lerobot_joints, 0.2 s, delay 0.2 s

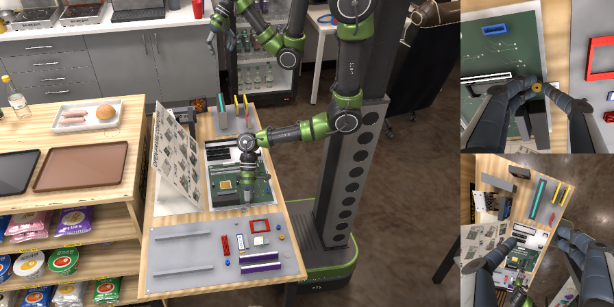R joints 27 -2 142 32 -109 148, 392 -316 405, 0 0 -100, -91 -41 0, 65, tips 0 -42 145, 12 40 146, -12 40 146. L joints -14 -13 85 -41 -78 -78, 359 225 31, 0 0 -100, 21 98 0, 5, tips 0 14 145, 12 -9 146, -12 -8 146. Torso joints 828. Base. Camera 487 1142 1068, -6 -75 -65, -99 11 -4
{"right_j1.pos": 26.8, "right_j2.pos": -1.8, "right_j3.pos": 141.9, "right_j4.pos": 31.9, "right_j5.pos": -109.1, "right_j6.pos": 148.2, "right_grip.pos": 52, "right_thumb_x.pos": 0.0, "right_thumb_y.pos": -41.9, "right_thumb_z.pos": 145.4, "right_index_x.pos": 11.5, "right_index_y.pos": 40.4, "right_index_z.pos": 146.5, "right_middle_x.pos": -11.5, "right_middle_y.pos": 40.4, "right_middle_z.pos": 146.5, "left_j1.pos": -13.8, "left_j2.pos": -12.7, "left_j3.pos": 85.5, "left_j4.pos": -40.9, "left_j5.pos": -77.9, "left_j6.pos": -77.8, "left_grip.pos": 4, "left_thumb_x.pos": 0.0, "left_thumb_y.pos": 13.9, "left_thumb_z.pos": 144.7, "left_index_x.pos": 11.5, "left_index_y.pos": -9.1, "left_index_z.pos": 146.5, "left_middle_x.pos": -11.5, "left_middle_y.pos": -7.7, "left_middle_z.pos": 146.5, "t1.pos": 827.8, "forward.pos": 0.0, "left.pos": 0.0, "turn_left.pos": 0.0}

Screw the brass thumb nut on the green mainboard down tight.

{"right_j1.pos": 26.9, "right_j2.pos": -1.9, "right_j3.pos": 142.0, "right_j4.pos": 31.9, "right_j5.pos": -109.0, "right_j6.pos": 148.2, "right_grip.pos": 52, "right_thumb_x.pos": 0.0, "right_thumb_y.pos": -42.4, "right_thumb_z.pos": 145.1, "right_index_x.pos": 11.5, "right_index_y.pos": 40.7, "right_index_z.pos": 146.5, "right_middle_x.pos": -11.5, "right_middle_y.pos": 40.7, "right_middle_z.pos": 146.5, "left_j1.pos": -13.9, "left_j2.pos": -13.8, "left_j3.pos": 86.7, "left_j4.pos": -41.5, "left_j5.pos": -74.7, "left_j6.pos": -81.8, "left_grip.pos": 0, "left_thumb_x.pos": 0.0, "left_thumb_y.pos": -5.0, "left_thumb_z.pos": 135.8, "left_index_x.pos": 11.5, "left_index_y.pos": 7.4, "left_index_z.pos": 138.6, "left_middle_x.pos": -11.5, "left_middle_y.pos": 6.9, "left_middle_z.pos": 139.4, "t1.pos": 828.0, "forward.pos": 0.0, "left.pos": -0.1, "turn_left.pos": 0.0}
